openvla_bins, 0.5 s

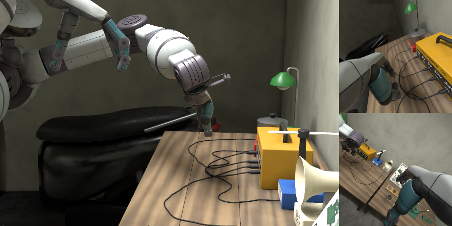R -173 -106 1061, 0 98 22, 100 0 1, 119, tips 21 -14 152, 30 130 154, 6 130 155. L 125 72 1577, 17 97 17, -3 18 -98, 8, tips 24 -38 133, 26 -79 135, 9 -54 92. Base. Camera 558, 0 -98 -22

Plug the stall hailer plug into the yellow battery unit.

done
